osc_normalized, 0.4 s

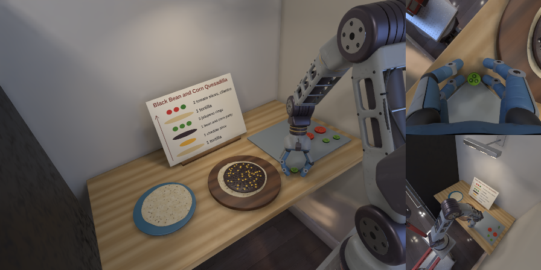R 640 -127 25, -21 27 -94, 79 62 0, 35, tips 18 -25 146, 18 26 146, -18 26 147, -18 -26 147. Camera 261 474 698, 71 -42 -57, -58 -80 -14

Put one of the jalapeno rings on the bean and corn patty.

[0.006, 0.000, 0.000, 0.000, 0.000, 0.000, 0.63, 0.000, 0.027, 0.000, 0.000, -0.033, -0.006, 0.000, -0.035, -0.006, 0.000, 0.034, -0.006]
